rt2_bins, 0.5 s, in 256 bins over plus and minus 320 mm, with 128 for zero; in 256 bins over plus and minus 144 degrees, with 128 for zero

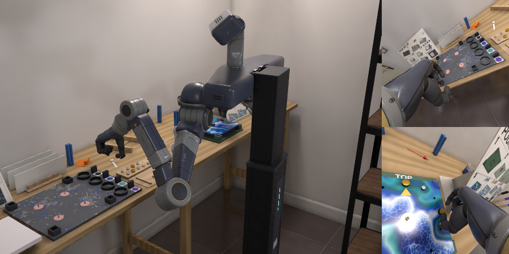R 403 -717 65, 0 0 -100, 69 -72 0, 13, tips 17 27 107, 18 66 108, 7 44 65, -10 42 57, -22 41 52. L 322 379 274, 0 0 -100, -100 0 0, 15, tips 17 -26 107, 17 -68 108, 6 -44 74, -10 -40 66, -21 -39 60. Base. Camera -589 1463 934, 45 -82 -36, -88 -48 0

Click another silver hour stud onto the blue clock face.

0 135 175 144 128 128 133 221 128 129 128 128 128 128 128 128 131 128 127 131 128 127 130 128 128 128 128 128 128 215 128 128 128 128 128 128 128 128 128 128 128 128 128 128 128 128 128 128
